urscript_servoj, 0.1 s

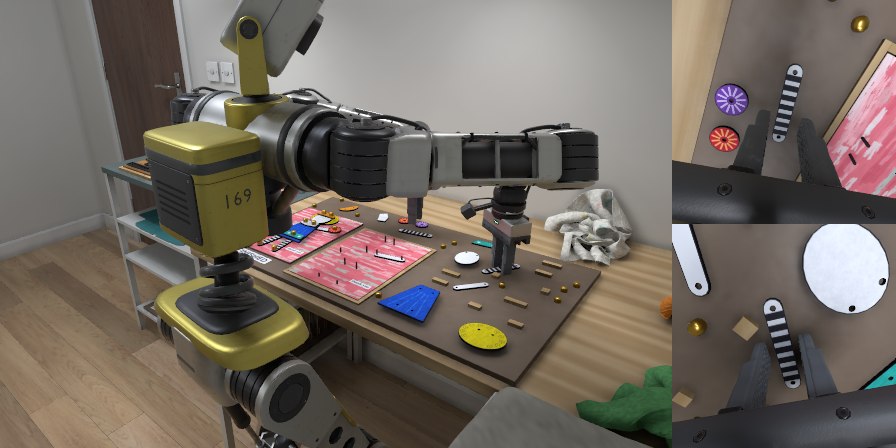R joints 86 38 -110 83 90 -68 -105, 496 -211 24, 0 0 -100, 49 87 0, 28. L joints 85 12 -100 66 90 -77 -20, 523 47 59, 0 0 -100, -97 -26 0, 27. Torso joints 390. Base. Camera -427 -668 555, 63 67 -40, 72 -70 -3
servoj([1.5070, 0.6562, -1.9135, 1.4483, 1.5640, -1.1856, -1.8239]) # right
rq_move(190) # right
servoj([1.4753, 0.2094, -1.7540, 1.1554, 1.5629, -1.3462, -0.3557]) # left
rq_move(193) # left
set_torso([0.390])
set_base([0.000, 0.000, 0.0000])

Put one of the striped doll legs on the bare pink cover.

servoj([1.5033, 0.6548, -1.9143, 1.4454, 1.5624, -1.1824, -1.8244]) # right
rq_move(231) # right
servoj([1.4750, 0.2084, -1.7537, 1.1535, 1.5634, -1.3467, -0.3568]) # left
set_base([0.000, 0.000, 0.0003])
